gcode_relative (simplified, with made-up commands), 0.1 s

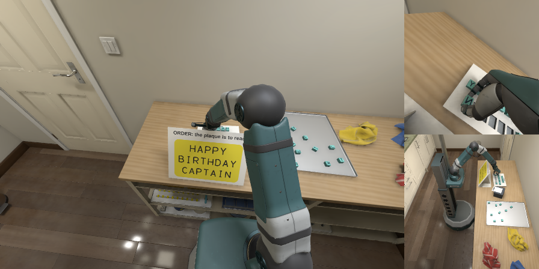R 569 236 38, -27 15 -95, 96 5 -27, 10, tips 15 29 124, 16 63 125, 7 45 63. Base. Camera 16 182 747, 63 7 -77, 12 -99 0

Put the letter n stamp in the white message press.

G91 G1 X0.3 Y0.9 Z-0.2 A0.0 B0.0 C0.0 S0.0
